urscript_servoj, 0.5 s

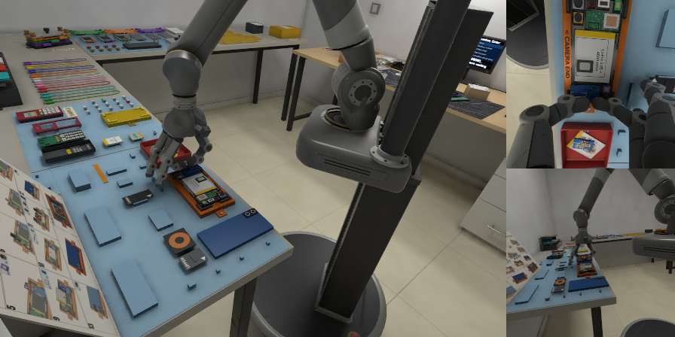R joints -19 26 13 121 -11 40 -40, 437 250 38, -6 7 -100, 49 87 4, 2, tips 0 -14 158, 30 95 176, 0 12 161, -30 95 176. Torso joints 703. Base. Camera 47 863 534, 25 -79 -56, -92 -37 10
servoj([-0.3282, 0.4567, 0.2301, 2.1043, -0.1972, 0.6989, -0.6910])
rq_move(251)
set_thumb([0.000, -0.014, 0.158])
set_index([0.030, 0.095, 0.176])
set_middle([0.000, 0.012, 0.161])
set_ring([-0.030, 0.095, 0.176])
set_torso([0.703])
set_base([0.000, 0.000, 0.0000])

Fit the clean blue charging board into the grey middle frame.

servoj([-0.3314, 0.4680, 0.2270, 2.1008, -0.2000, 0.6941, -0.6866])
rq_move(255)
set_thumb([0.000, -0.008, 0.154])
set_middle([0.000, 0.000, 0.154])
set_ring([-0.030, 0.095, 0.177])
set_base([0.000, 0.000, -0.0002])
